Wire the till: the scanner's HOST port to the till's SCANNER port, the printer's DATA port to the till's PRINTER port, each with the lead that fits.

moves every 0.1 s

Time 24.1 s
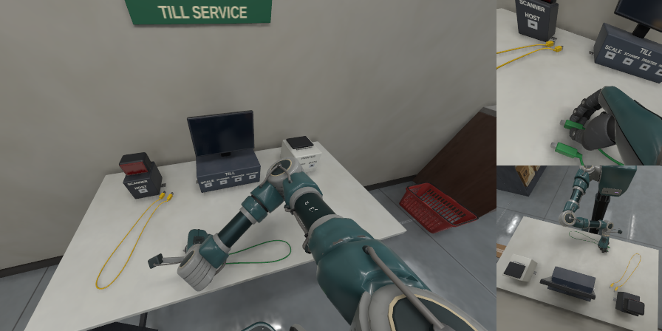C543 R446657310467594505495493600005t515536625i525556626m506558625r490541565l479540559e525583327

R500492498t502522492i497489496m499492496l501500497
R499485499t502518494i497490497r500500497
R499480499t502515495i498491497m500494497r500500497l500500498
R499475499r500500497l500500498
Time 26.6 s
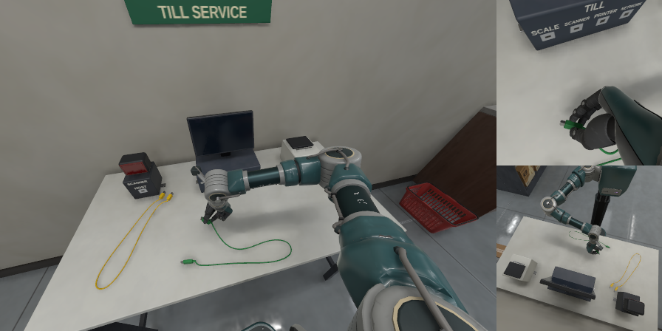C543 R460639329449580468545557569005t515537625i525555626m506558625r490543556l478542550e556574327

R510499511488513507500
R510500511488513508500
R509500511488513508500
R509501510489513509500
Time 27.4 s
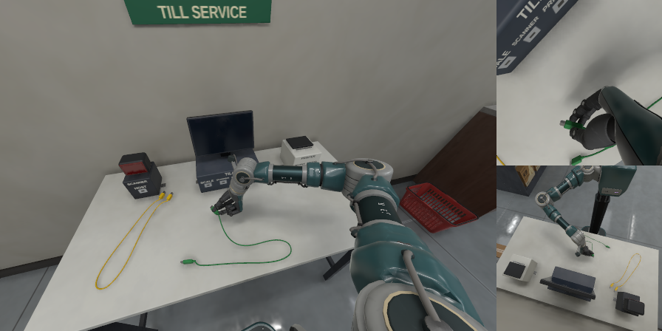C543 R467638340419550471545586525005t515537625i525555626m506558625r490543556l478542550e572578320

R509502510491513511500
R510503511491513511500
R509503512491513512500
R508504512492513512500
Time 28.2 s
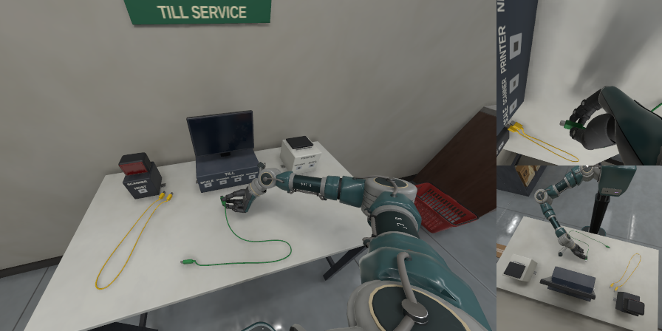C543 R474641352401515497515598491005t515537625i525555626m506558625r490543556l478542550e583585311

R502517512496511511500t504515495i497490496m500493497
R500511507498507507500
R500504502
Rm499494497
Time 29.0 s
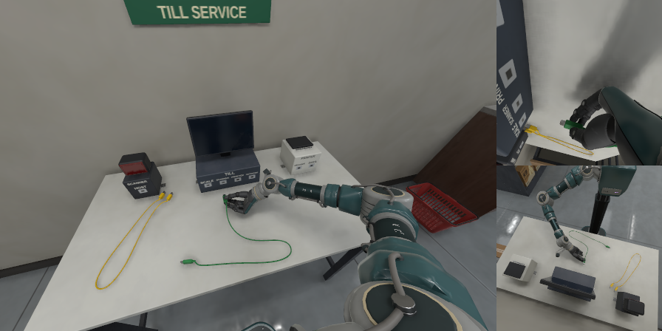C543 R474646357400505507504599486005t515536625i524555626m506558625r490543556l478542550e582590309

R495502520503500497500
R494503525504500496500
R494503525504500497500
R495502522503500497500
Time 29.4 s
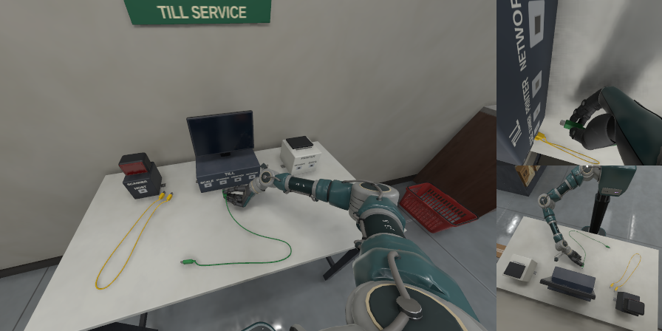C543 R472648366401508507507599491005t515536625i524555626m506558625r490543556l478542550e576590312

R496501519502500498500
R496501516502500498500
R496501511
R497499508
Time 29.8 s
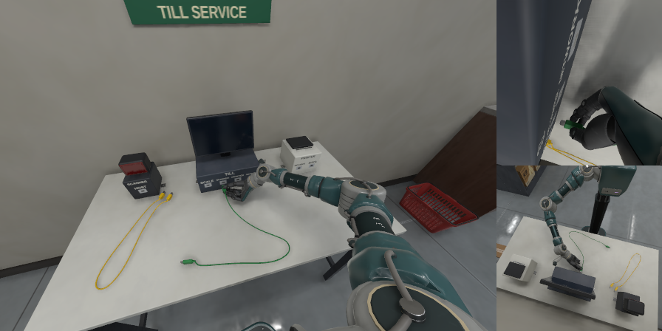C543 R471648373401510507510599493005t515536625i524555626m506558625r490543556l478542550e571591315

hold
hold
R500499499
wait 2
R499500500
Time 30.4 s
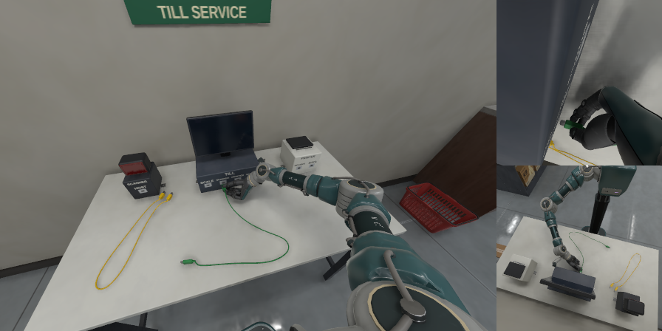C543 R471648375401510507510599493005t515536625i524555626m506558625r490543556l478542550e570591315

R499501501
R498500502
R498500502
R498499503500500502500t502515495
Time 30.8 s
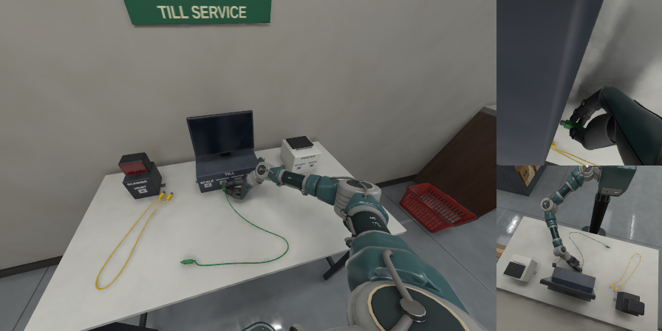C543 R470649376401510507510599493005t515536625i524555626m506558625r490543556l478542550e569592316

R499500503499500504500
Rt503516495
Rt504518494i498489496m500493497
Rt505520493i498488495m500492496
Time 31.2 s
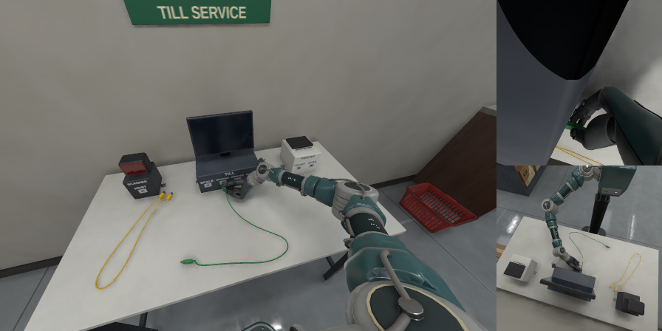C543 R470649377400507506507599492005t513536625i524555626m506558625r490543556l478542550e568593316

Rt505521492m500491496
R499498501501501501500t506525490i497486494m499490495l500500501
R498498502500501503500t507535482i495481491m499485492r500500501
R498497503499501504500t508537481i494480491m499484492
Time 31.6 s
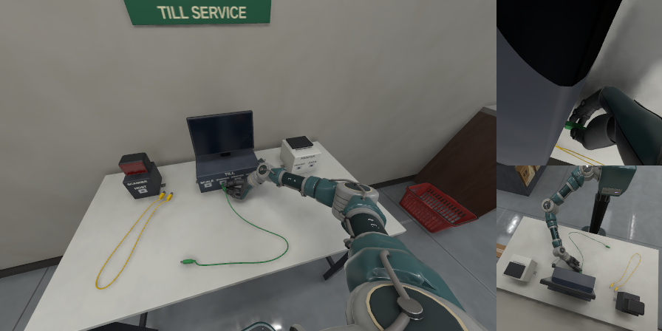C543 R470649377400506507505600492004t513537625i524554626m507557624r490543556l478542551e568594315

R498496503500501502500i495480490
R498495504501500499500m496484492r500500499
R497494505
R496495505501501499500t510537481
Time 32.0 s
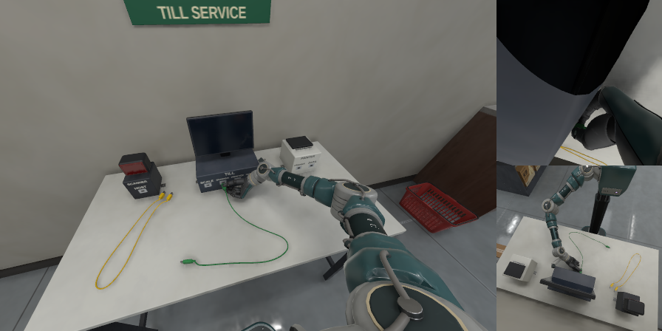C543 R470648378400506506505600491003t511537624i521555626m506557625r490543556l478542551e567594316

R495495505
R495495507
R494494508
R493494509t513537480
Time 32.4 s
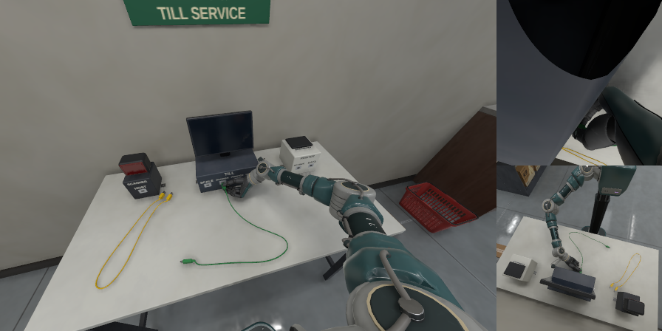C543 R470648379400506506506599491003t510538624i521555626m504557624r490543556l478542551e566594317

R493494510t509537481i498480491
R493494510
R493495510501501502500
R494496508
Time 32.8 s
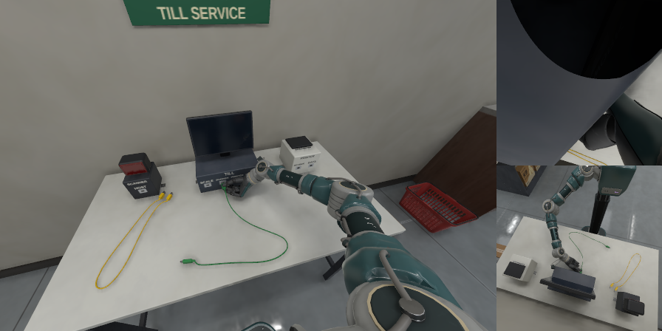C543 R469648379400506506506599491001t505539623i525553625m504559625r490543556l478542551e565594317

R496494507
R497492506501502502500
R497494504
R498496501502501501500
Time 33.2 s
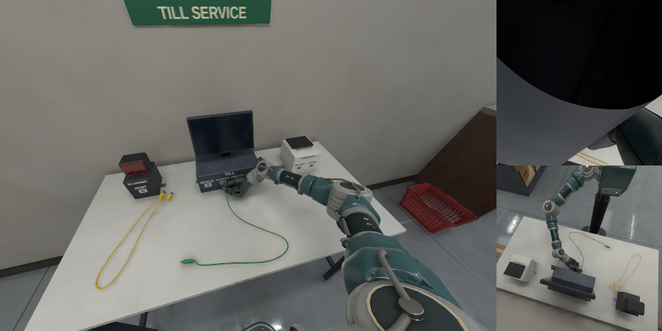C543 R469649379400506506505599491000t504541622i525553625m504561626r490543556l478542551e565595317

R499497499502501500500
R500498497
R500498497501501500500
hold
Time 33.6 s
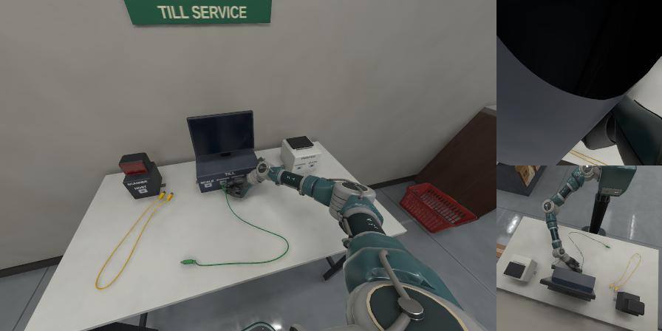C543 R470649378400506507505600492001t505541622i525553625m504561626r490543556l478542551e567594316

Rt513530485i495484492m501482491l501500499
Rt513529486i495486493
Rt512524490i494490495m500485493
Ri494493497m498484493
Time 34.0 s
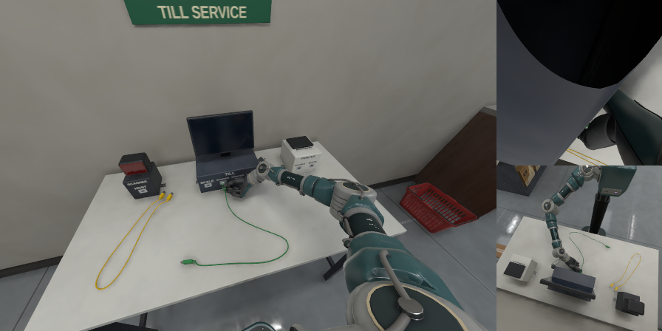C543 R470648378400506507505600492000t505541622i525551625m508561626r490543556l478542551e567594315

Ri496491496
R500499499
hold
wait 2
R500499497
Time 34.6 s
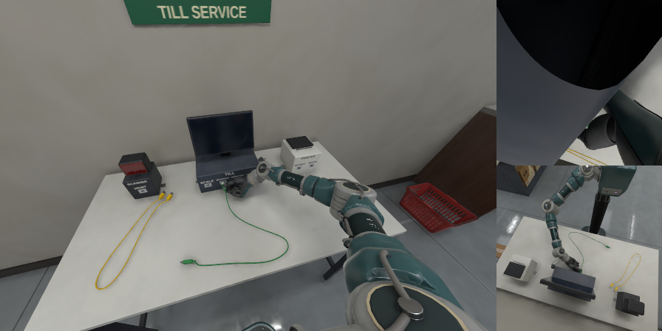C543 R470648378400506507505600492000t505541622i523552625m508561626r490543556l478542550e567594315

R501499495
R501500496
Ri498490496m497483492
hold
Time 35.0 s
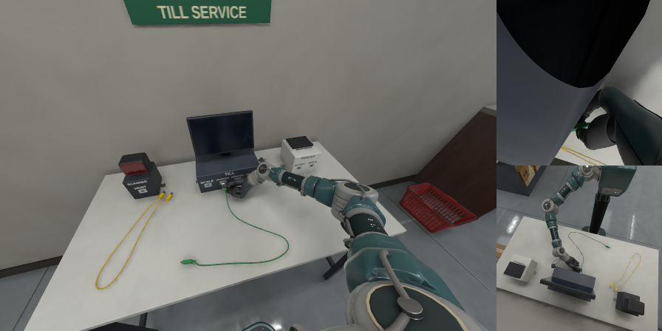C543 R470649378400506507505600492000t505541622i524552625m508561626r490543556l478542550e568594315

hold
hold
R500498498t509518493i497493497m499487494
R501498498t503506498i499498499m499495498
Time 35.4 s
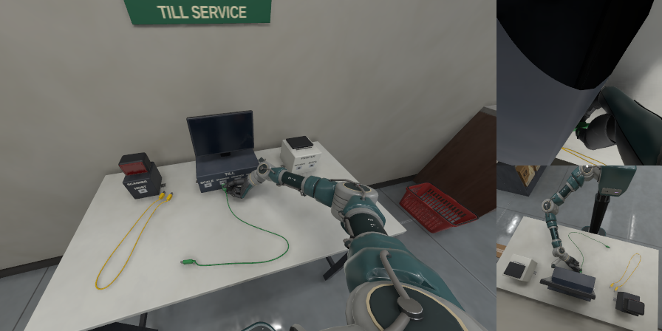C543 R470648378400506507505600492001t505541622i525553625m507561626r490543556l478542550e568594315

Rt500499500i500501500m500501500
Rt500499500
R499498498502500499500t500499500i500501500m500502500
R498497498504499498500t501498500i500502500m500502500
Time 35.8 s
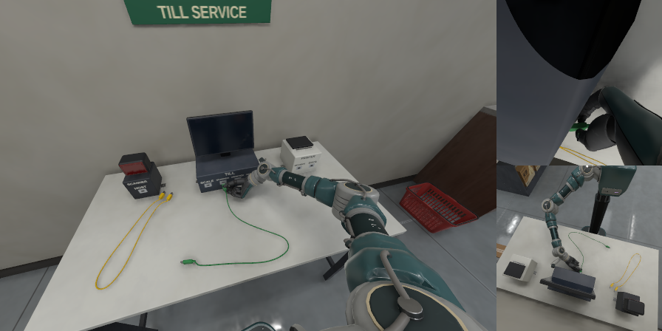C543 R471648377400506507506600493005t504538623i525554626m507563627r490543556l478542550e569594315

R497496498506499497500t503494500i501508499m500505499r500499502l500499501
R497496498505499497500t506492501i500509500m500505499l501497503
R498497498503500498500t507493501i499507500m500503499r500500505l500499504
Rt506496501r500499504l500499503
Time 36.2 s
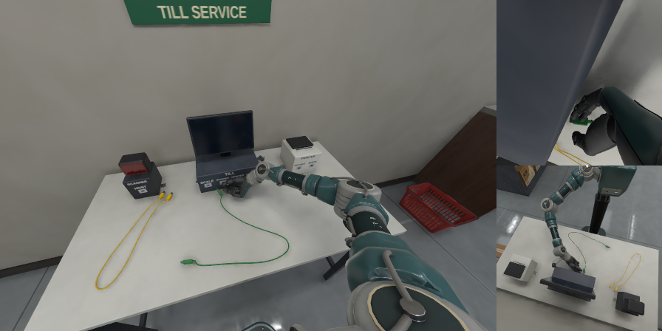C543 R470647377401509507509600499019t510531623i525563625m507568626r490542558l479540553e569592316

Rt504499501m499498500r500499507l500499506
Rt503500501m499497500l501499504
R499499498501499499500t502496500i500504500m499500500r500499504l501500504
R499496495503498492500m500501500
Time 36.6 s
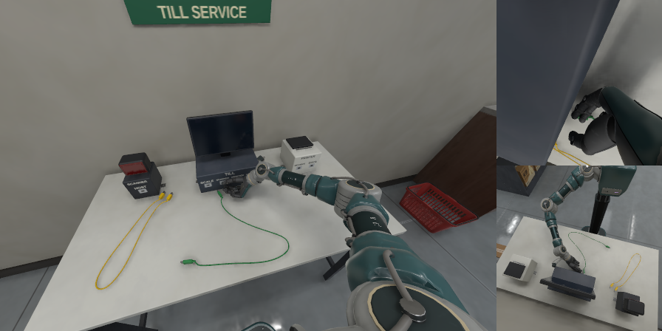C543 R470647377401510506510600500021t515529624i524564625m506566625r490541565l479539558e569592316

R498493492504497485500l500500501
R497491492506496482500t500499500
R497492493506495481500
R498492494506496481500
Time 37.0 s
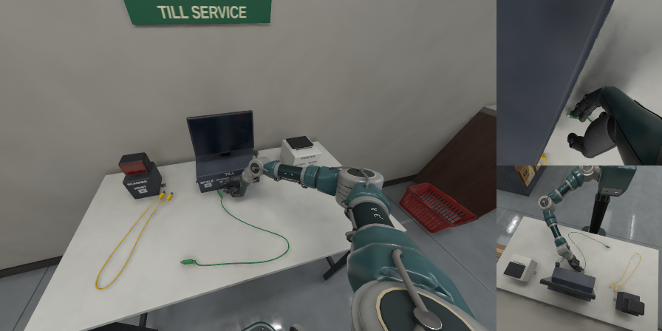C543 R469646374405532503532594508026t515526624i524567625m506568626r490540566l479539559e568583320

R497493494506496481500
R497494493507496481500
R496494493507495481500
R497493494507496481500
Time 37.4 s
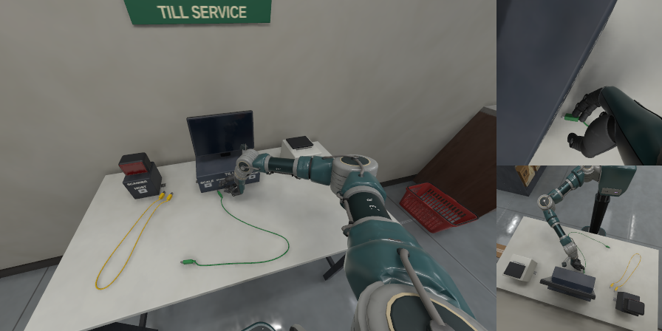C543 R469644372417555502555582519026t515526624i524567625m506568626r490540566l479539559e563576324

R497494494508496482500e481484510
R497494494508496482500
R496495493508495482500
R496495493508496482500
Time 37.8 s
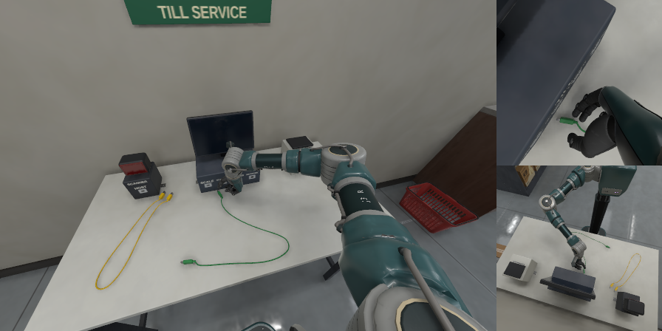C543 R469643371431572504570565530026t515526624i524567625m506568626r490540566l479539559e556570328

R496495493509496482500
R496495493509496482500
R496495493509496482500
R496495493509496482500
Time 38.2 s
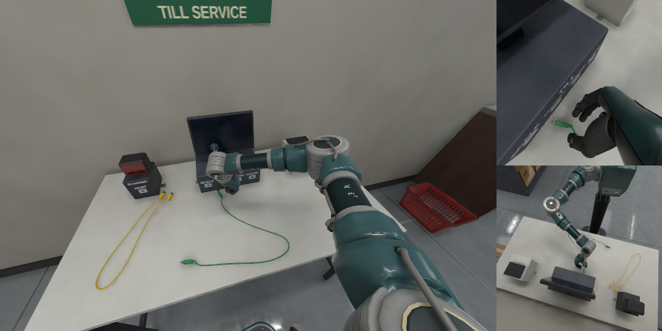C543 R469642368453588512582538542026t515526624i524567625m506568626r490540566l479539559e546567330

R496496492509495483500
R495496491510496483500
R495496491510496483500
R495497490511496483500
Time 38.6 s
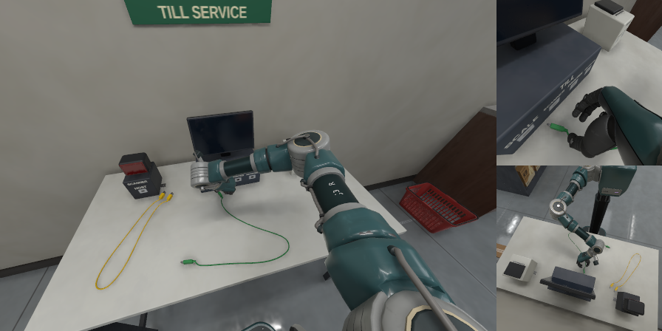C543 R468640366474594522585511551026t515526624i524567625m506568626r490540566l479539559e535565331

R496499491510496484500
R497499493507497490500
R498499497503499496500
hold
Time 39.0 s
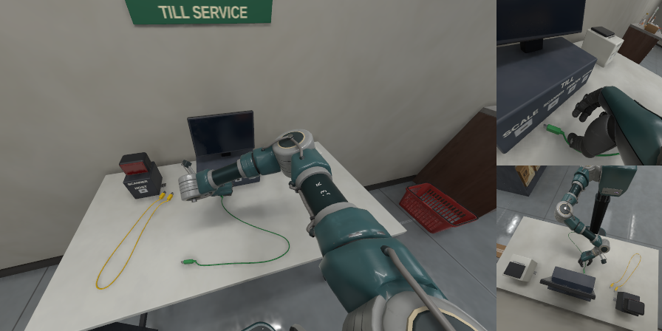C543 R468640364487594531584493554026t515526624i524567625m506568626r490540566l479539559e527564331

hold
R497511504499499500500
R494522510499497500500
R493529513
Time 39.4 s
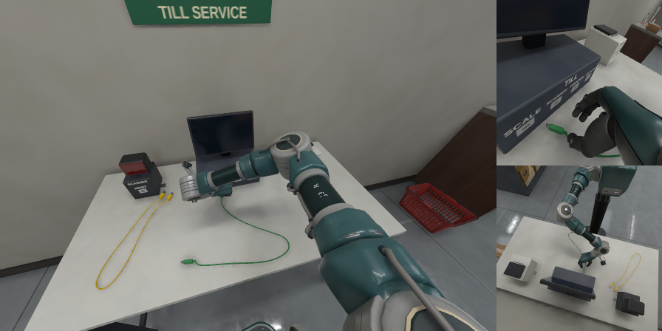C543 R466644366487595530583494556026t515526624i524567625m506568626r490540566l479539559e525567330

R494528511500497500500
R496524508
R497520506
R497515504
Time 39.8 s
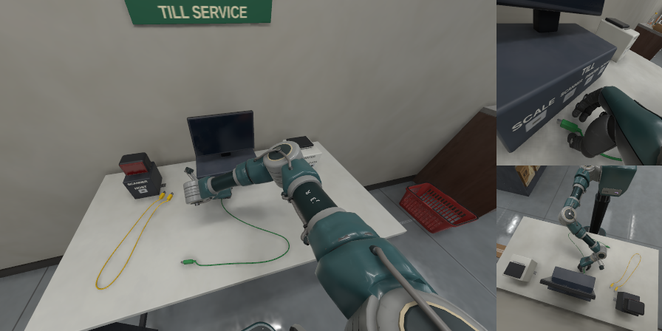C543 R465655371486595529581494558026t515526624i524567625m506568626r490540566l479539559e522573329

R497511503
R498506501
hold
hold
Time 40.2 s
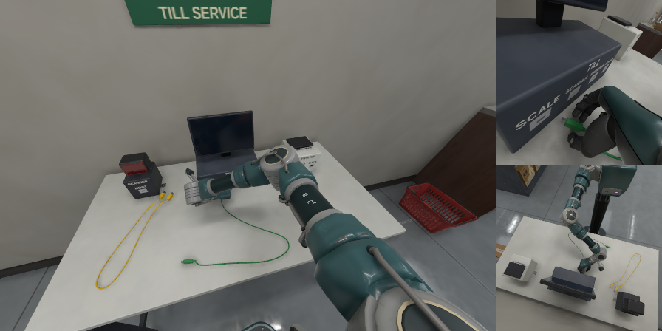C543 R464657372486594530581494558025t515527624i524567625m506567625r490540566l479539559e520574329

R500503498t500502500i500497500m500498500
R500501498t500504500i500495500m500496500
hold
Rt500504500i500495500m500496500
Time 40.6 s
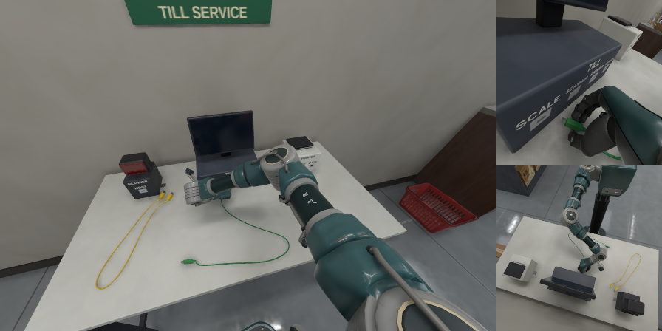C543 R464657372486594530581494558019t515530624i524563625m506564625r490540566l479539559e520574328

Rt500503501i500495500m500496501
Rt500503501i500495500
Rt500504500i500494500m500496500
Rt500506500i500494500m500495500
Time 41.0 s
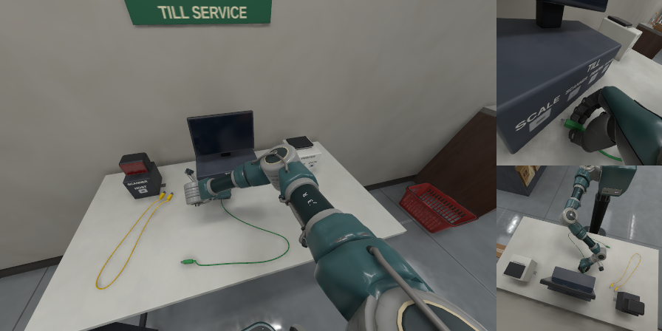C543 R464657372486594530581494558011t515533625i524557626m506561625r490540566l479539559e520574328

Rt500506500i499494500m500495500
R499501498t500500499i499499499m500495500
R499497498t500504499i499496499m500499500
R499492498t501511496i499494497m499497498r500500499l500500499
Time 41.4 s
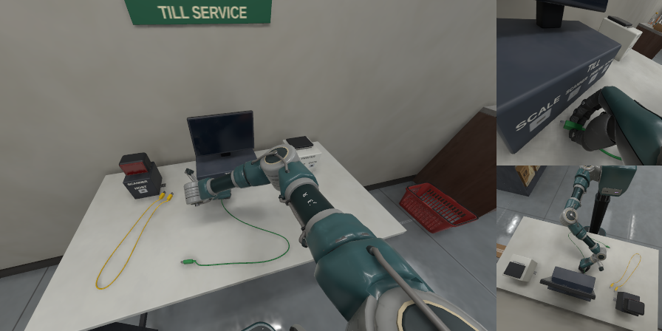C543 R464656372486595530581494558008t515534625i524555626m507557625r490540566l479539559e520574328

R500485498t502519494i498491497m499495497r500500497l501500497
R500480498t502519494i498491497m499494497
R500474499t502515495i498492497r500500497l501501497
R499472499r500500497l501500498
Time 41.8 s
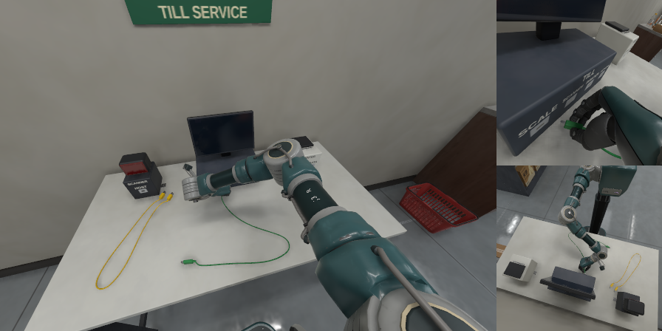C543 R464649371486595530581494558005t514536625i524555626m506558625r490540563l479539556e523570329

R499480499l500500498
Rr500500497l500500498
R500499499
Rr500501497l500501498
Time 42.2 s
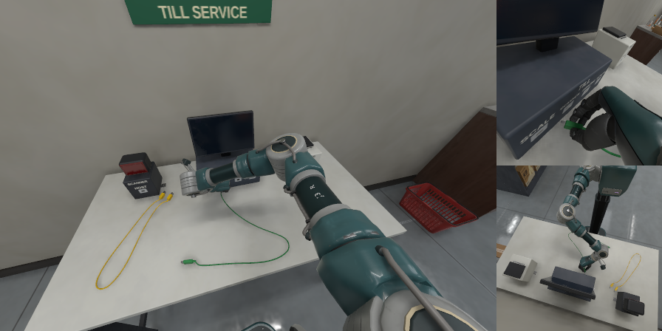C543 R464644372486595529581494558005t514536625i524555626m506558625r490540559l479540554e524567330

R500499498499500501500
R503496494496502506500
R507494490491504511500r499501499l500501498
R510493489489505514500
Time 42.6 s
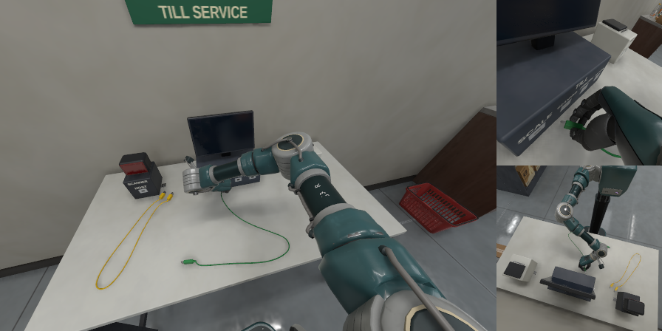C543 R465643370480595524583504556005t514536625i524555626m506558625r490541557l479541552e529566330

R509494490489505515500
R508496491489506516500r500501499
R507497491489506516500
R507497491489506516500r500502499
